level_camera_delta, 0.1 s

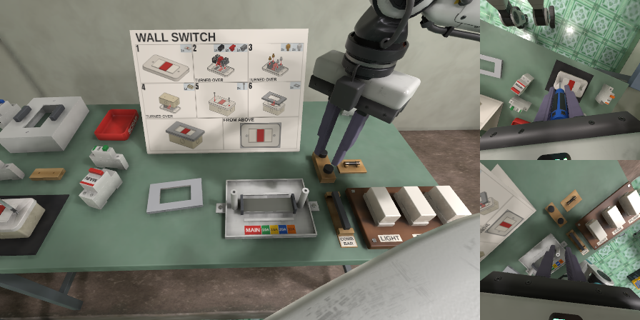R 169 309 297, 0 100 0, 69 0 -72, 26. L -445 305 225, 0 100 -1, -85 0 -53, 25. Base. Head -25 48. Camera 456, 0 74 67, 100 0 0

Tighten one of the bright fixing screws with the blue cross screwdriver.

R500500500 L499504501501556500475 E500500
